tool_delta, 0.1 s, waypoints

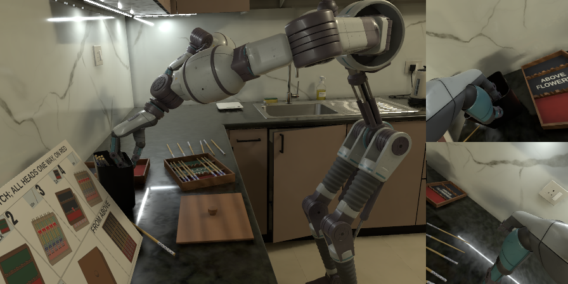R -164 218 1690, 0 100 0, -98 0 -18, 119, tips 21 -14 152, 30 130 154, 6 130 154. L -275 355 1039, -9 99 -4, 92 10 38, 2, tips 22 -46 153, 33 -68 154, 9 -68 154. Base. Camera 1284, -1 28 96, 100 4 0

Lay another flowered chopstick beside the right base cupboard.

R500500500500500500500i500500500m500500500 L500499501500500500522t500511500i500488500m500487500 B500500500
